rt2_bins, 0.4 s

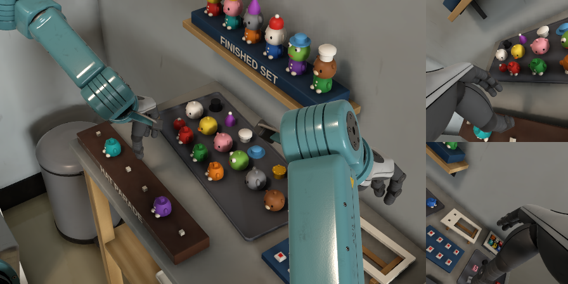R 569 -274 250, 0 0 -100, 100 0 0, 96, tips 15 -12 123, 21 106 124, 4 106 125. L 502 198 66, 0 0 -100, -74 -67 0, 51, tips 15 -14 125, 24 -79 126, 7 -80 126. Base. Camera 120 -591 832, 43 61 -66, 82 -57 0

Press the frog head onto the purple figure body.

0 128 128 128 128 128 128 0 128 128 128 128 128 128 128 128 128 180 81 133 128 129 124 119 128 128 128 128 128 128 128 128 128 128 128 128
